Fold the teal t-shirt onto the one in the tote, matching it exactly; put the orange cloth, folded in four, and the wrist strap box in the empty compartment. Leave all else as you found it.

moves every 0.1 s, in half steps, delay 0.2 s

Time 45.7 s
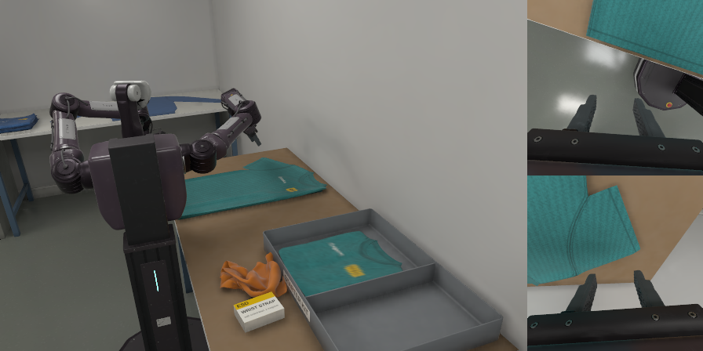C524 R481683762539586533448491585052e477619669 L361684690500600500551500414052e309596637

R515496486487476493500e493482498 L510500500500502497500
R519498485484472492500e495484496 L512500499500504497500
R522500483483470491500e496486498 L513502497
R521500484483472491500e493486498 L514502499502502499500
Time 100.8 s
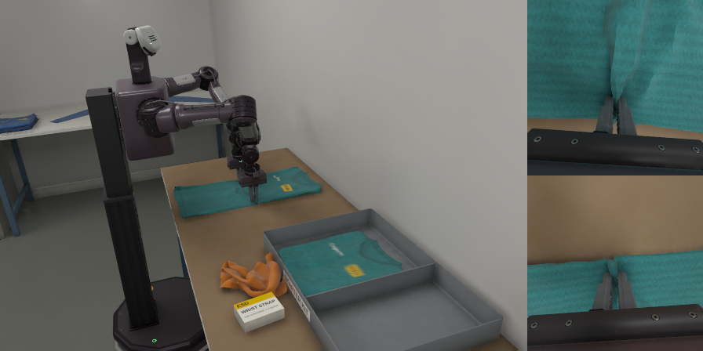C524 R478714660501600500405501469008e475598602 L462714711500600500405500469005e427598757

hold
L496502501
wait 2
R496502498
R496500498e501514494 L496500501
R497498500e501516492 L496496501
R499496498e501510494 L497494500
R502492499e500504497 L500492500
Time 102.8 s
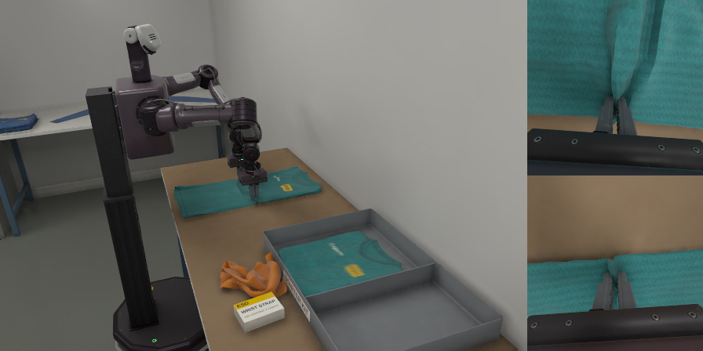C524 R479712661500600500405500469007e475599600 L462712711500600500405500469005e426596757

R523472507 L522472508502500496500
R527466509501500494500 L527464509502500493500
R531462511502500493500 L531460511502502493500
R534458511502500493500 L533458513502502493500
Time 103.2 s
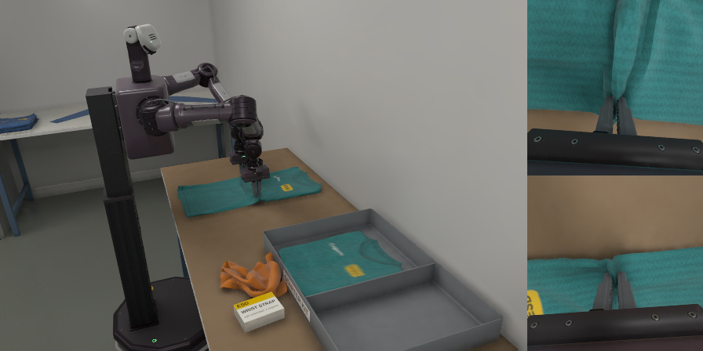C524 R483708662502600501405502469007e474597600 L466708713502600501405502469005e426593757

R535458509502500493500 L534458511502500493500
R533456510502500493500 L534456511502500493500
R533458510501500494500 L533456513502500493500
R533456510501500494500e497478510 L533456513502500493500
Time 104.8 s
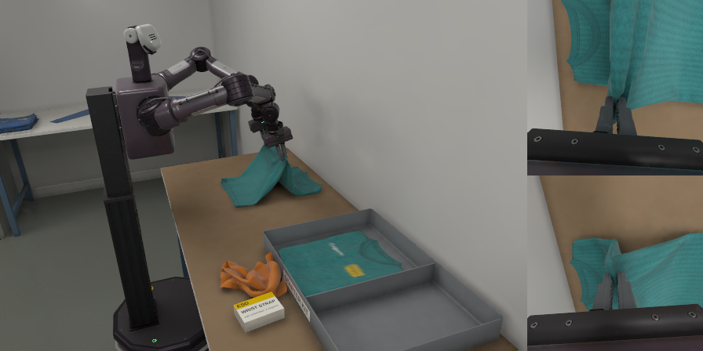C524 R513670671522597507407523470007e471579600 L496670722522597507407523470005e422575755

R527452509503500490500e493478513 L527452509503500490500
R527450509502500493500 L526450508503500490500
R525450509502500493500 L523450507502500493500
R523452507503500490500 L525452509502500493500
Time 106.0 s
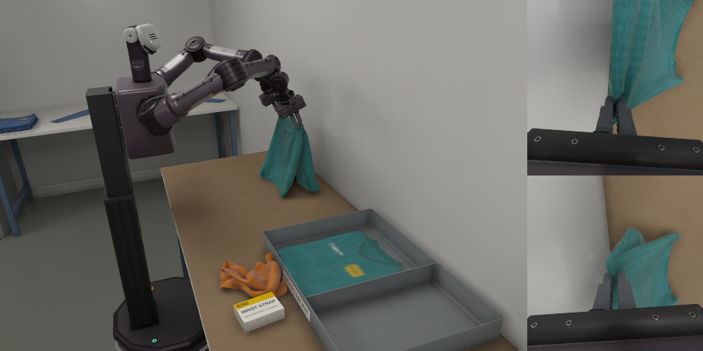C524 R531638677537592512412539472007e466567605 L514638728538591512413540472005e419562749

R512460503501502494500 L511460504502500493500
R507468502502502496500 L507470502502500496500
R504478502502500496500e493492511 L504478502
R502488499 L501486502500500497500
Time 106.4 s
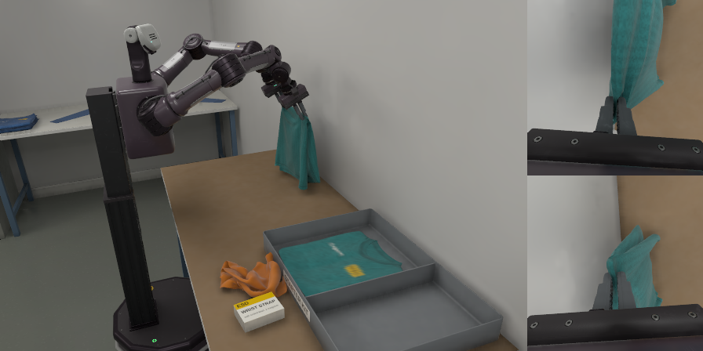C524 R535628678542590513414544473007e465564607 L518628730543589513415545473005e418560747

hold
R497498500 L497498500
hold
hold
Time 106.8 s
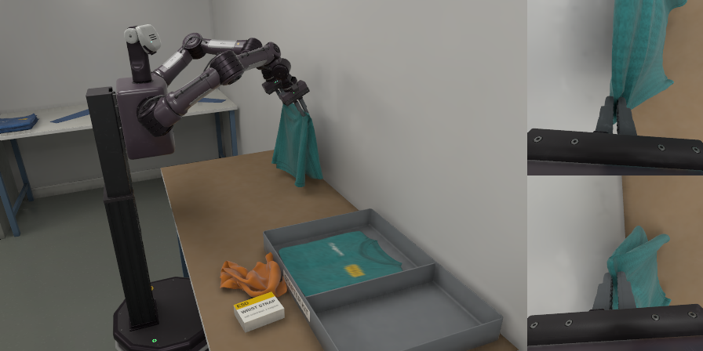C524 R536625678543589514415545473007e463562607 L519625730544589514415546473005e418559746

hold
hold
hold
hold
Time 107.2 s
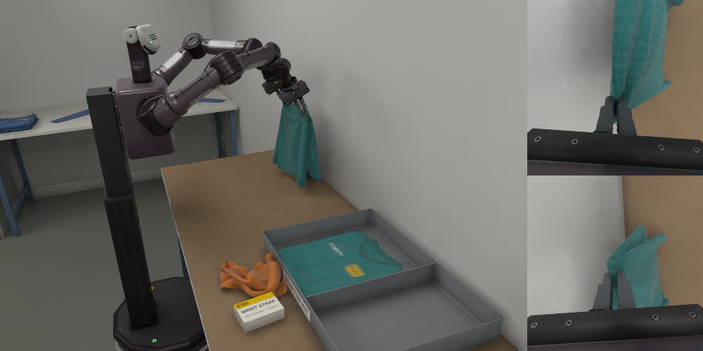C524 R536625679543589514415545473007e463562607 L519625730544589514415546473005e418559746

hold
hold
hold
hold
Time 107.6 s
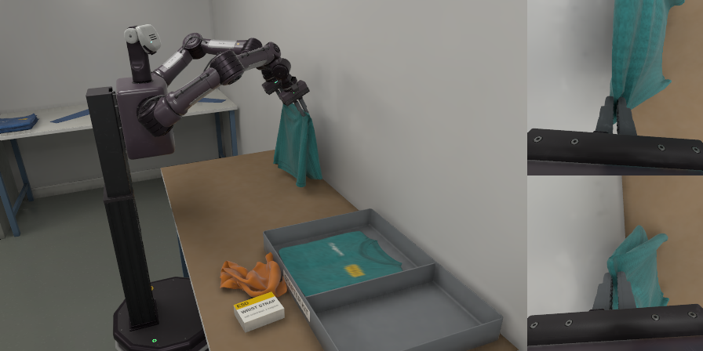C524 R536625679543589514415545473007e463562607 L519625730544589514415546473005e418559746

hold
hold
hold
hold
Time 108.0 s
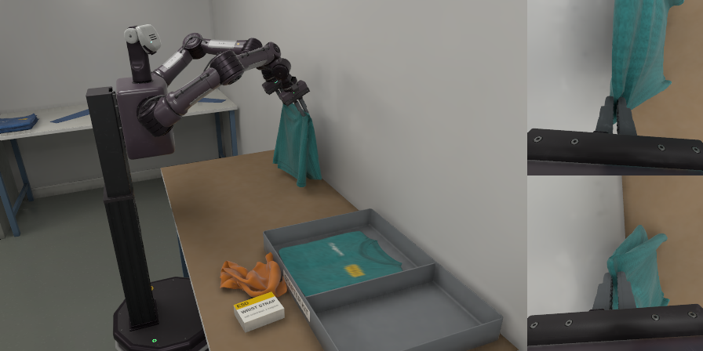C524 R536625679543589514415545473007e463562607 L519625730544589514415546473005e418559746

hold
hold
hold
hold
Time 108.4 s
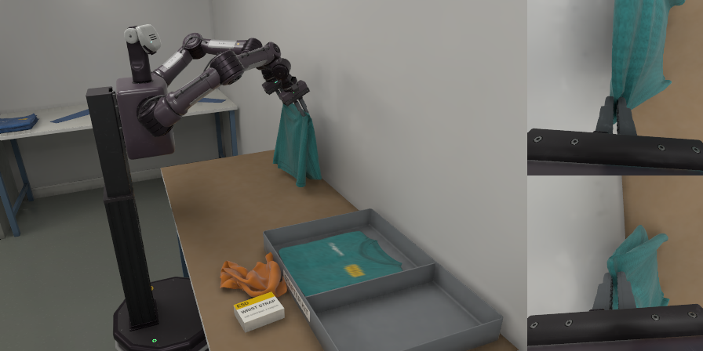C524 R536625679543589514415545473007e463562607 L519625730544589514415546473005e418559746

hold
R507498502 L507498502
R519498505 L521498507
R529500511 L530500509502500499500
R534502511500500497500 L536502510
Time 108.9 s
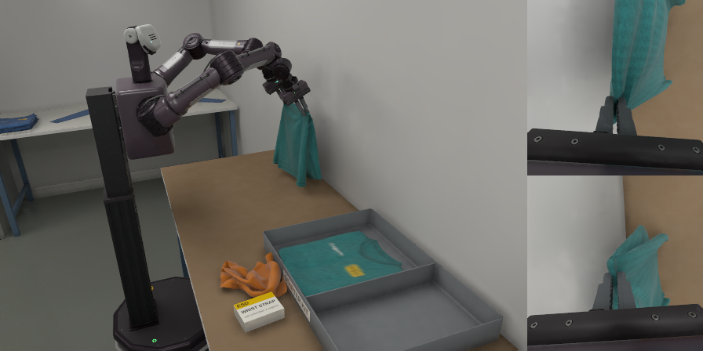C524 R537625679543589514415545473007e464562608 L521625730544589514416546473005e418559746

R531502511 L533504510
R523504507500500497500 L525504509
R507506502 L507508502502500499500
R488512497500498500500 L489512496
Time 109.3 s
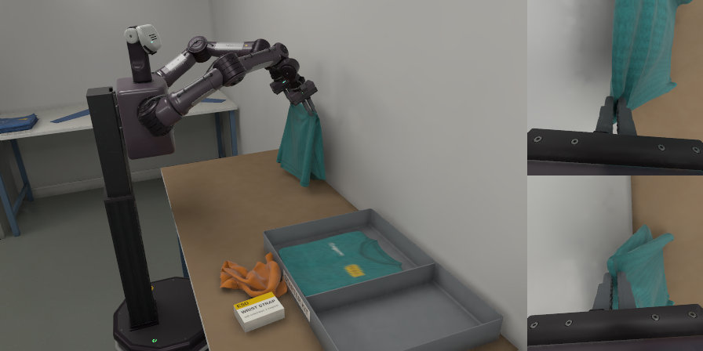C524 R545626682544589514415546473007e464565615 L529626733544589514415546473005e423562740

R470520491 L471520492500500503500
R462528487500500503500 L460528488
R461532485 L459530486500500503500
R460532488498500504500 L461532489498500504500
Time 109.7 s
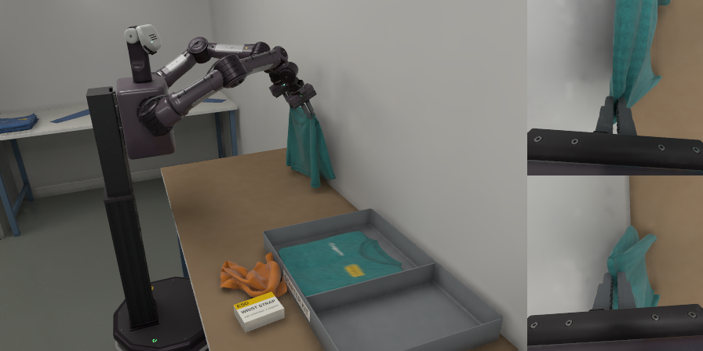C524 R542630681543589514416546472007e465566613 L526630732543589514415545473005e423563741

R464530490 L464532490
R467530490500500503500 L467532490500500503500
R469532489498500504500 L467530490500500503500
R467532487e504506492 L466530489500500503500
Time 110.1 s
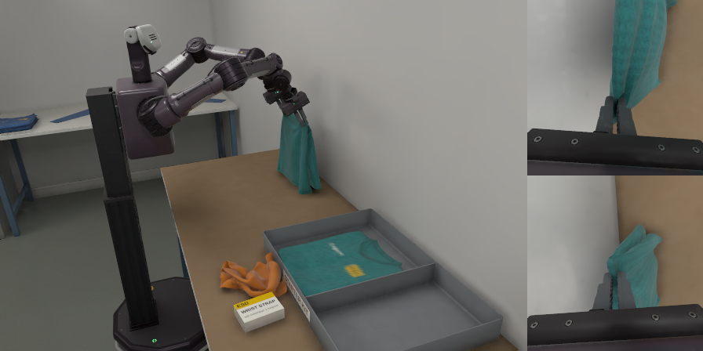C524 R535638678541590513414543472007e466567607 L518638730541590513414543473005e421564747

R467532490500500503500 L467530490498500504500
R469530489501500504500 L468532492
R469530489 L470532491500500503500
R469532489500500503500 L469532489500500503500
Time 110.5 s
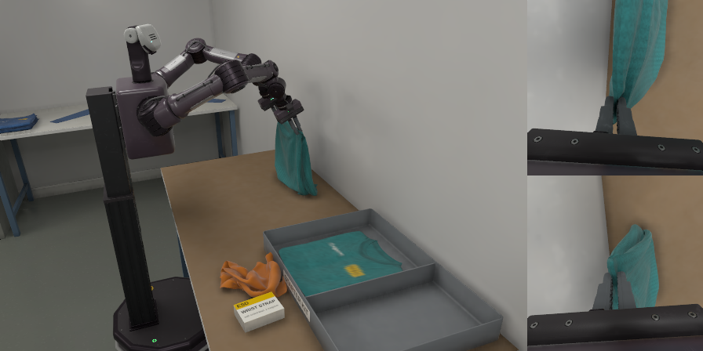C524 R528645676539591513413541472007e467569603 L512645727538591513413540472005e419565751

R470532491498500504500 L469530489500500503500
R467532490 L467532490498500504500
R467530490500500503500 L468532492
R469530489500500503500 L467532490
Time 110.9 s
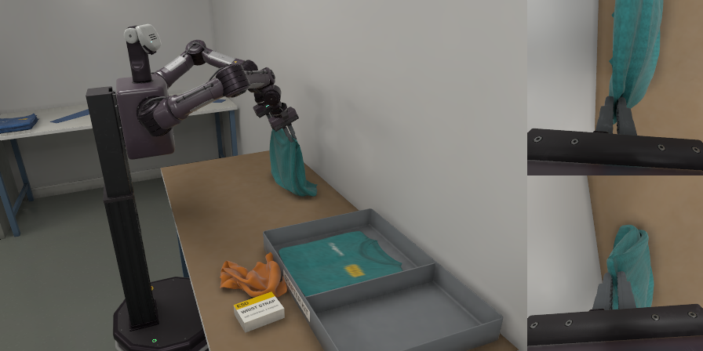C524 R522652674537592512412538471007e468571599 L505652725536592512412538472005e418567754

R469530489 L469530489500500503500
R469532489498500501500 L470530491
R470532491498500504500e504508502 L468530492500500503500e502508503
R470532491 L467532490e502508503
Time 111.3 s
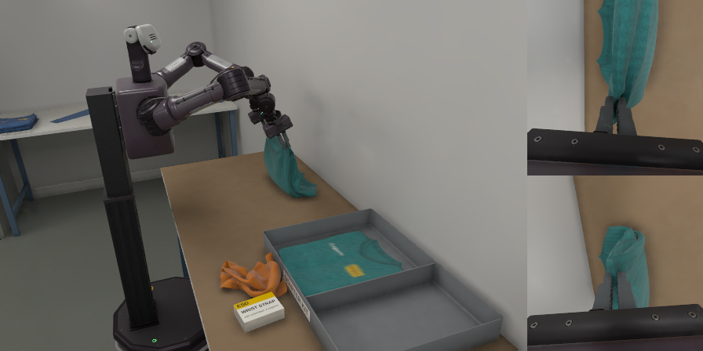C524 R515660672535593512412537471007e469574596 L499660723534593511411536472005e418569756

R468530492500500503500 L470530491498500501500e502510503
R467530490 L470530491500500503500e504514505
R469530489498500501500 L467530490500500503500e504514505
R469532489500500503500 L467530490
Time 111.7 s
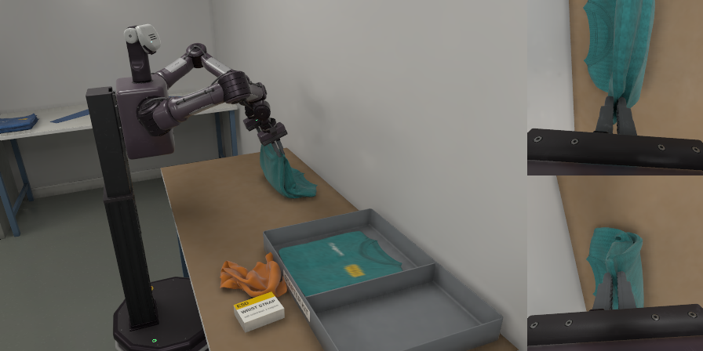C524 R509667670533594511411535471007e469576595 L492667721533594511411535471005e418571758

R469530489500500503500 L468532492500500503500
R467530490500500503500 L470530491
R467530490 L469530489500500503500
R469530489500500503500 L469530489497500502500
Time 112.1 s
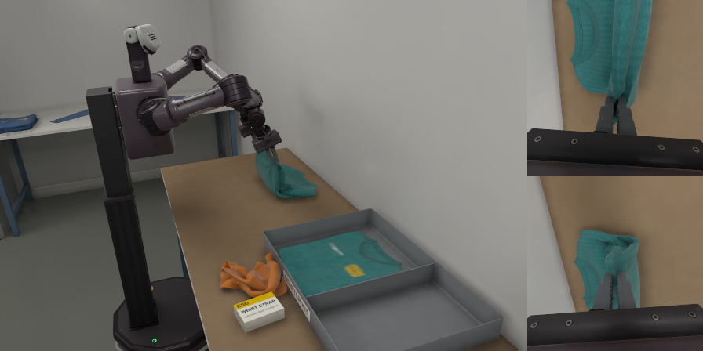C524 R502674668531594510410533471007e470579593 L486674719531595511410533471005e418574759

R469530489 L467530490
R467530490498500501500 L467530490500500503500
R468530492498500501500 L467530490
R467530490500500503500e504510505 L467530490
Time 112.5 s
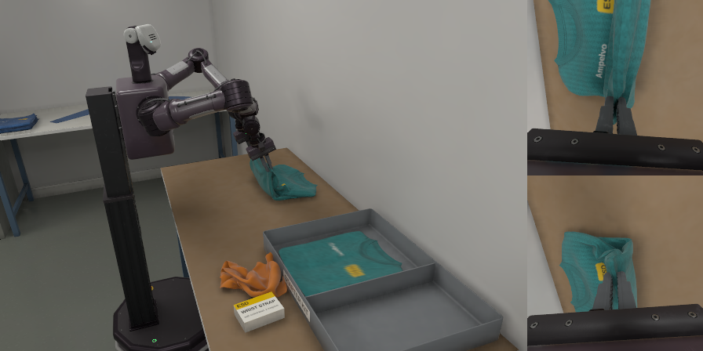C524 R495681665530595510410531471007e471582592 L479681717529595509409531471005e418577761

R469530489500500503500 L467530490498500501500
R467528490 L467528490
R466528489498500501500 L467528490500500503500
R466528489 L466530489
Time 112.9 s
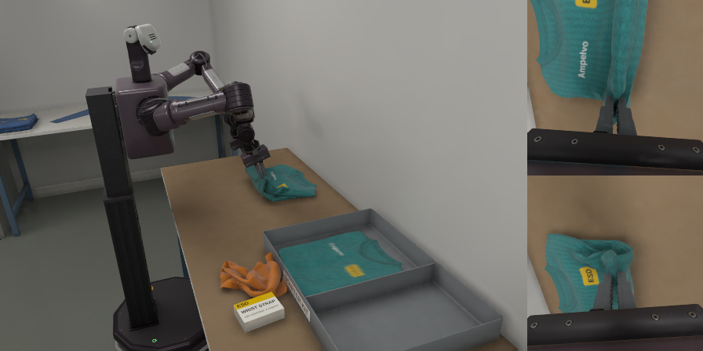C524 R489688663528595509409530471007e472585593 L472688715528596509409530470005e419580761

R467528490500500503500 L467528490
R467530490 L467528490
R466528489 L466528489500500503500
R466528489 L466528489
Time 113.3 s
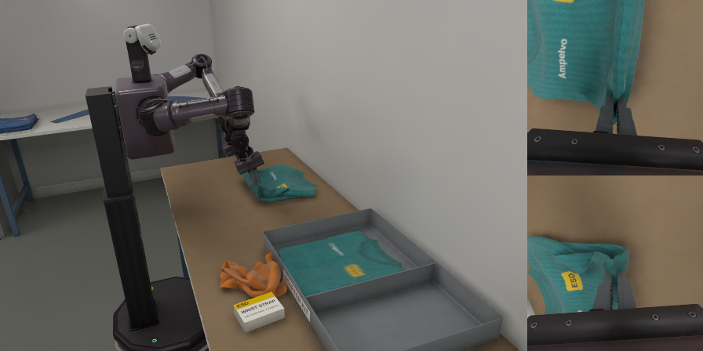C524 R482695661527596509409528471007e473589593 L465695713527596509409528470005e421584761

R467526490500500503500 L466528489498500501500e506528501
R466526489e503512508 L466528489498500501500e499540511
R466526489 L466526489
R464526490 L464524490
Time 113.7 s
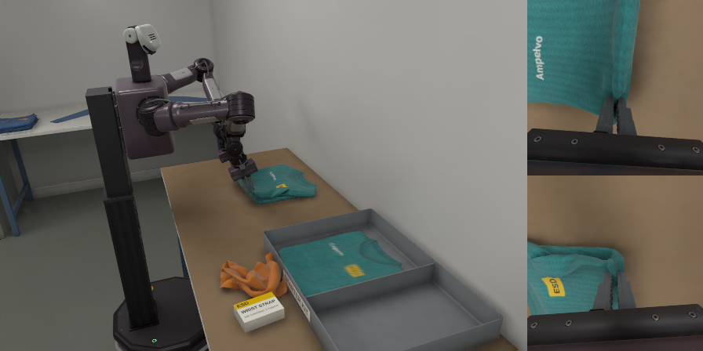C524 R475701659526596509408527471007e473593593 L458701710526596509408527470005e422588761

R469522489498500501500 L467520490
R474518490 L473518491500500503500
R479514493 L479514493
R485508497 L485510497
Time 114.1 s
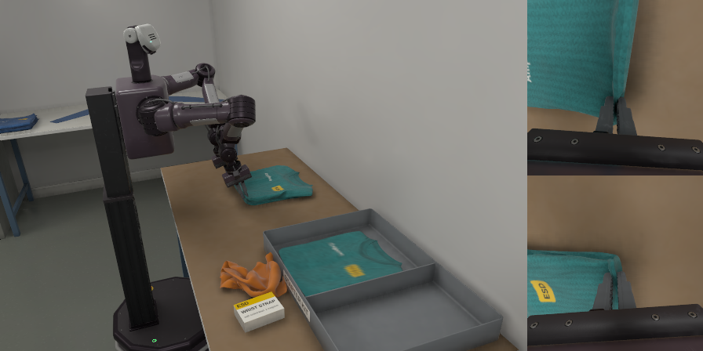C524 R468707657525596508408527471007e474596595 L451707708525596508408527470005e423594761

R490504497
L496500498
hold
R497498500
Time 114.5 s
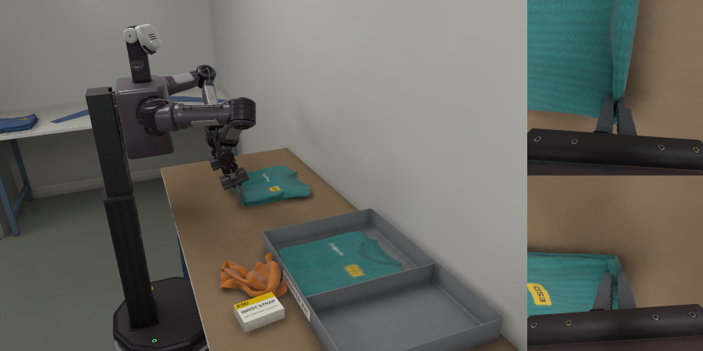C524 R466709656525596508408527470007e474598596 L449709708524597508408526470005e423596761

hold
R493498498 L493498498
R478498494 L478500494
R463500488500500503500 L464500490
R457500488 L459500486
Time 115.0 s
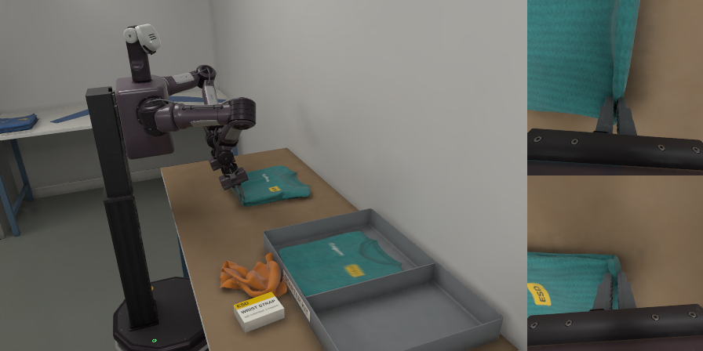C524 R465709656525596508408527470007e474598595 L448709707524597508408526470005e424596761

R459500486e501504507 L459502486
R457500488e500502513 L459502486
R464500490 L465502487500502500500
R479500493 L479500493
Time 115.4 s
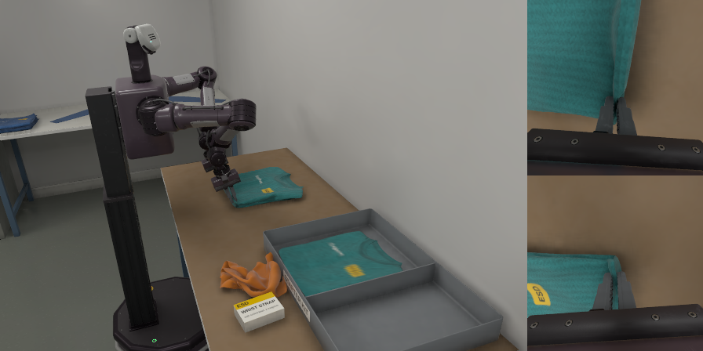C524 R456709653524597508408526470007e474599596 L439709704524597508408526470005e425598760

hold
hold
R498498501500500500518 L499498498498500501520
R496496501 L496498498
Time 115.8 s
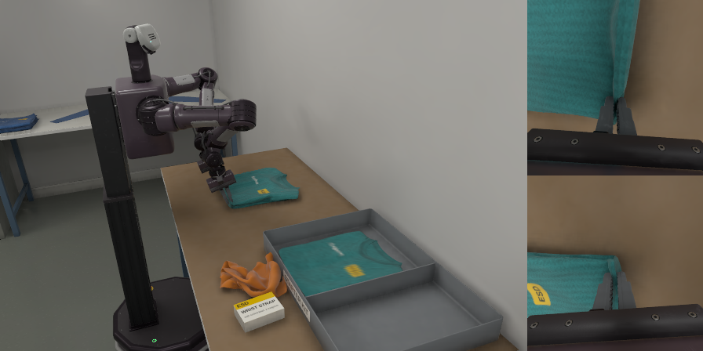C524 R452709652524597508408525470007e474600598 L436709703525597508408526471005e425599758

R492496499500500500524 L493496498500500500526
R490494497 L490494497
R490494497500500500520 L492492496500500500520
R490492497 L493492498
